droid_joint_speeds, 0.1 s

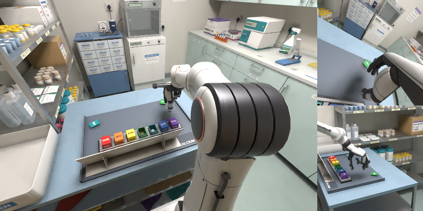R joints 19 4 111 -4 35 -17, 617 -158 99, -2 1 -100, 97 -26 -2, 63, tips 21 24 177, 33 108 178, 9 108 178, -14 57 93, -30 55 84. Torso joints 395. Base. Camera 21 126 632, 72 -27 -64, -34 -94 0

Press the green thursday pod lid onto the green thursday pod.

[-0.22, 0.62, -0.71, -0.95, 0.20, 1.37, 0.54, 0.000, 0.000, 0.000, 0.000, 0.000, 0.000, 0.000, 0.000, 0.000, 0.000, 0.000, 0.000, 0.000, 0.000, 0.000, 0.000, 0.000, 0.000, 0.00]
